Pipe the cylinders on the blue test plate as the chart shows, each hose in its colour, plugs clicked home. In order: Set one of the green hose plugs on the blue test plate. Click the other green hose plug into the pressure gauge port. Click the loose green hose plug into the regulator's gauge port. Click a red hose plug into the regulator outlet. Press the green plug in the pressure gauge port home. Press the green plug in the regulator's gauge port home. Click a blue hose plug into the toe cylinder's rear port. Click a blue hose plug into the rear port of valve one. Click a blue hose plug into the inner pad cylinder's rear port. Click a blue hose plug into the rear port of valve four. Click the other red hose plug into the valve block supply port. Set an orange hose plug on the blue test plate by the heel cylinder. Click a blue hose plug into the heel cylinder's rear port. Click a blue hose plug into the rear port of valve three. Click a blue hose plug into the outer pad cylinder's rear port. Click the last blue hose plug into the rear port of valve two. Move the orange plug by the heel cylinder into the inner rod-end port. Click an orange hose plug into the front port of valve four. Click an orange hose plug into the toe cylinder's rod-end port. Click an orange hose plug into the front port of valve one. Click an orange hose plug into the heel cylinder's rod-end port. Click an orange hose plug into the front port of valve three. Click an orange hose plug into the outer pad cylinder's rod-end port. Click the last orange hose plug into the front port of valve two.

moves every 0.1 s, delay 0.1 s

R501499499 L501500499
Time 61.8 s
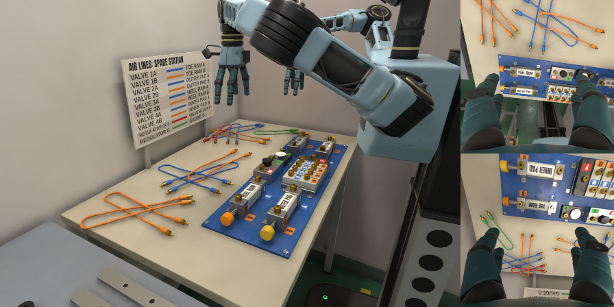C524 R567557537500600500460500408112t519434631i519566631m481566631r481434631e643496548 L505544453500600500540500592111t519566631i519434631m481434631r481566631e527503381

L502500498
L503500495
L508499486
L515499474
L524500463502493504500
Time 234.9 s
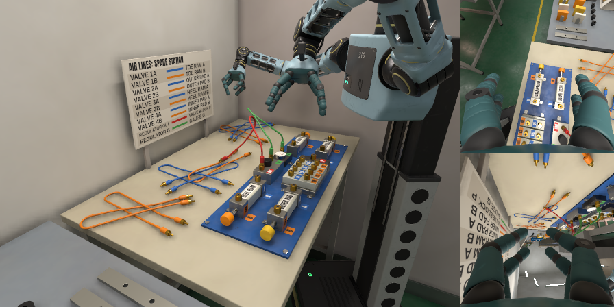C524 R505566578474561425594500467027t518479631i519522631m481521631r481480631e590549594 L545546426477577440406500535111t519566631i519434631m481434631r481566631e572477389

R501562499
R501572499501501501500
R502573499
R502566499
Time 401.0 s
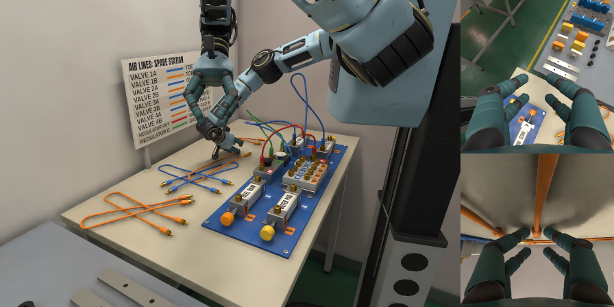C524 R507618531546561564419500559018t518483631i519517631m481516631r481483631e537531506 L493540386495577436400500508025t519521631i519479631m481479631r481521631e507464353

R502504499t500505500i500496500m500495500r500505500
Rm500495500r500505500
Rt500505500i500495500m500495500r500505500
Rt501500500i500498500m500495500r500505500
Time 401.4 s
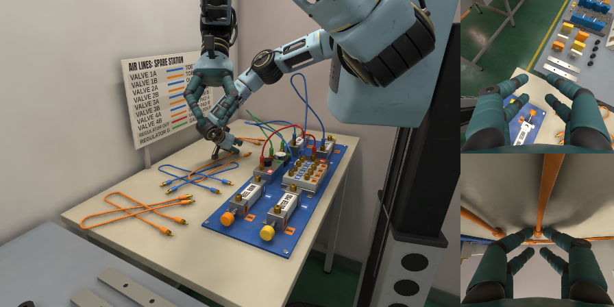C524 R507618531546561564419499559013t518487631i519516631m481511631r481488631e537532506 L494540386495577436400500508025t519521631i519479631m481479631r481521631e507464353

Ri500499500m500495500r500505500
Rm500495500r500505500
R502503500t500501500i500498500m500499500r500501500
R502499499t500514494i500479491m500482489r500518489
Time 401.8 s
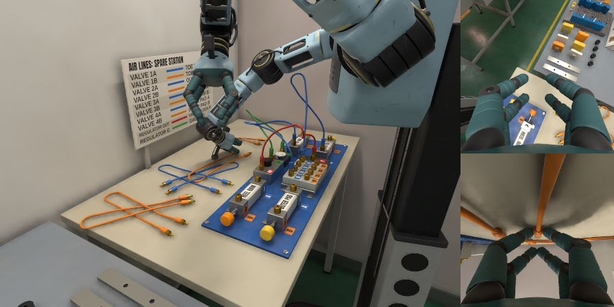C524 R507618531546561564419499559013t518487631i519516631m481507631r481493631e537532506 L493540386495577436400500508025t519521631i519479631m481479631r481521631e507464353

R501492498t500525486i500463477m500466474r500534474
R497471491t501531478i500454463m500459460r500541461
R491447482t501528481i500457467m500462465r500538466
R482428465t500522487i500463475m500467474r500532475
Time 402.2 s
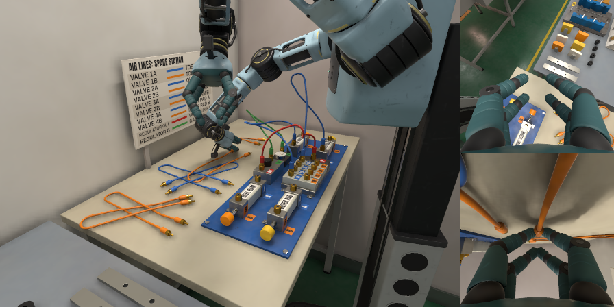C524 R506613530546562564419500559007t519491629i519514631m481504630r481495630e537529507 L493540386495577436400500508025t519521631i519479631m481479631r481521631e507464353

R474419450500501500500t500524486i500460471m500464470r500535471
R469417440496504502500t500527483i500456466m500462465r500538466
R466418436492507506500t500528481i500455463m500460462r500540463e484458481
R468422437485512512500e490456487
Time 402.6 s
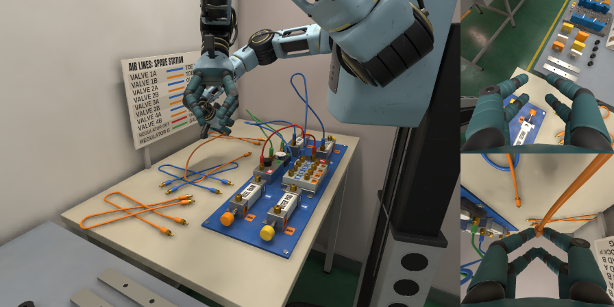C524 R498588514546564561420499560007t519491629i519514631m481504630r481495630e534516508 L493540386495577436400500508025t519521631i519479631m481479631r481521631e507464353

R470425440480517518500t500528482e497461496
R473428442476520523500
R475429445474522527500
R478429447474523531500
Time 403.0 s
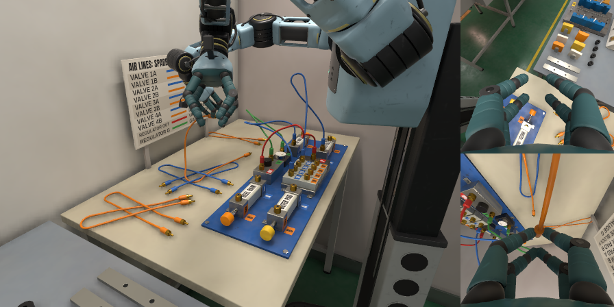C524 R487565494539584537432499573007t519491629i519514631m481504630r481495630e532502507 L493540386495577436400500508025t519521631i519479631m481479631r481521631e507464353

R482429449475525534500
R487427453477525536500
R491424457479525538500
R496420462482525540500
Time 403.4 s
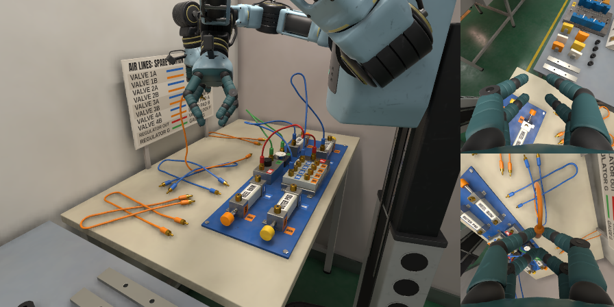C524 R480542477508599506455498589007t519491629i519514631m481504630r481495630e539493514 L493540386495577436400500508025t519521631i519479631m481479631r481521631e507464353

R500417466485525541500
R503415469488524541500i500465470e531470515
R504414471490523540500e526468506
R507412480493521538500t500496505i500502504m500500502r500501502e524467501
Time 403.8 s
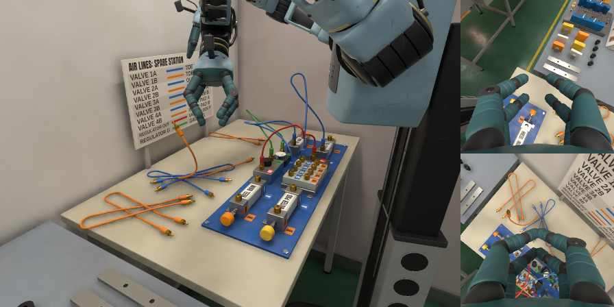C524 R478515466462592495483498598000t519497627i519506628m481504630r481495630e550484522 L493540386495577436400500508025t519521631i519479631m481479631r481521631e507464353

R512414494496519535500e526471502
R522430526498515528500t500497504i500501503r500501501e538487517
R532450558500511520500t500502501i500496500e553507532
R537474578t500511495i500483492m500481490r500519490e561524539
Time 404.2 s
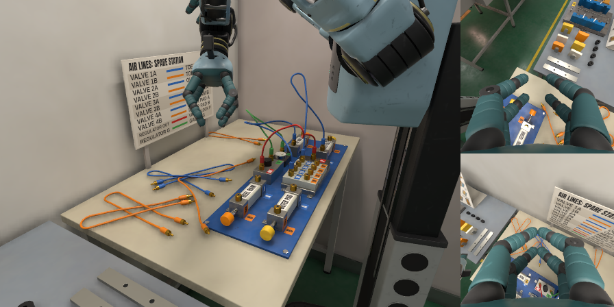C524 R482489467430572503504500600000t519493631i519508631m481507632r481493632e559474524 L493540386495577436400500508025t519521631i519479631m481479631r481521631e507464354

R528489561t500523486i500467477m500465474r500535475
R516498534t500525482i500463471m500461468r500539469
Rt500521487i500468477m500467475r500533475
R500501499501501499500t500514492i500477485m500475483r500525483
